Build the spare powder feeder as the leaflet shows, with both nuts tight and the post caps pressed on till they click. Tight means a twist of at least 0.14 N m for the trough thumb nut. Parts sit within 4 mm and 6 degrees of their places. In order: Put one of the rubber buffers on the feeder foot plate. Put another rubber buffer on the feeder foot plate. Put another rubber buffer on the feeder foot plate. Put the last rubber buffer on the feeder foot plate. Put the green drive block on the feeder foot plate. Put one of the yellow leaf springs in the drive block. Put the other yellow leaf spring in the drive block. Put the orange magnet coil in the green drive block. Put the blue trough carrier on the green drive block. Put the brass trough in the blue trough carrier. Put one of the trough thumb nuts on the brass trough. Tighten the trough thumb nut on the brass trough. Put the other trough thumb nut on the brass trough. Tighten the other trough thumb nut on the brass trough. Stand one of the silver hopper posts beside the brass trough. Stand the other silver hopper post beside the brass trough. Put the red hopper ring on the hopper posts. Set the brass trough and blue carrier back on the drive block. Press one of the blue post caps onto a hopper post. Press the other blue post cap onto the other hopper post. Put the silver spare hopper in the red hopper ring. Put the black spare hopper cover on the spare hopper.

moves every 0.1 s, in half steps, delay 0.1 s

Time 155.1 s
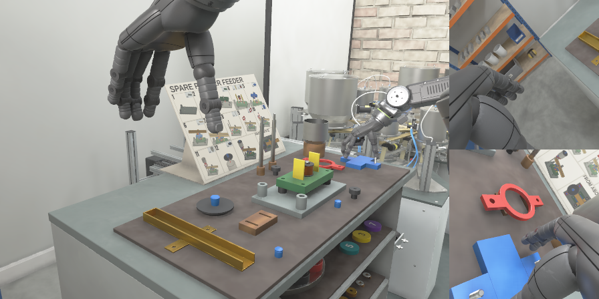C516 R606586533500600500401500515081t513492604i520585606m505586606r492534556l482533550e686519490 L489514340500600500575500434080t513510603i518411604m503410605r489410602l476412586e561487277

hold
hold
hold
hold
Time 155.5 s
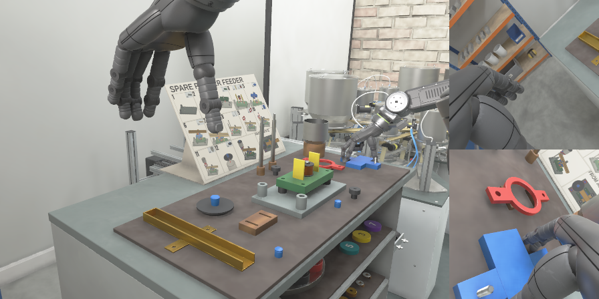C516 R606589532500600500401500515081t513492604i520585606m505586606r492534556l482533550e685519490 L489514340500600500575500434080t513510603i518411604m503410605r489410602l476412586e561487277

R500500500t500506501i500497500m500496500
R500502500t500512501i500491500m500490500
Rt500512500i500492499m500489499
R502500499t500509499m500498499
Rt500502501i500504500m500499500
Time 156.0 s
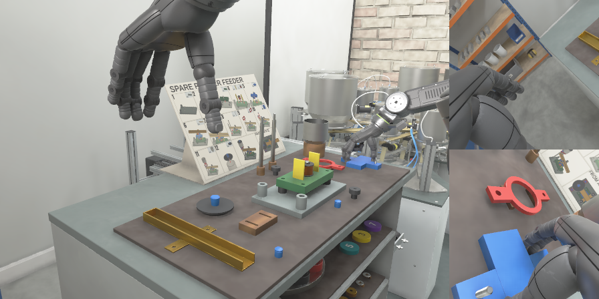C516 R606589533500600500401500515064t513502605i520577605m506578605r492534556l482533550e685519490 L489514340500600500575500434080t513510603i518411604m503410605r489410602l476412586e561487277

Rt500515501i500498502m499493500r500500498l500500498
Rt501527499i499488502m499485499
R499494498t501531496i499485501m499484498r500500497l501500498
R496474495t502530495i500484500m499483497l501501498
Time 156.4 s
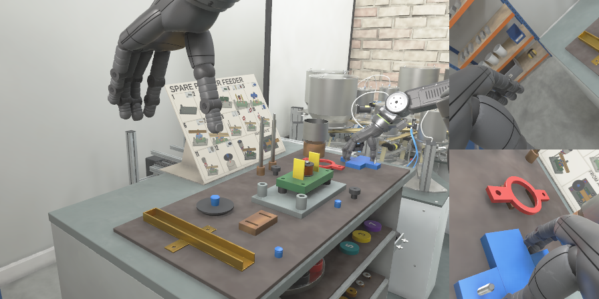C516 R606589532500600500401500515059t513505606i518579606m506576605r492534553l482533548e685519490 L489514340500600500575500434080t513510603i518411604m503410605r489410602l476412586e561487277

R487452485t502530495r500500498
R463436459500498500500i501484500r500500498l500500498
R439432432m499485498r500500498l500500498
R419434413
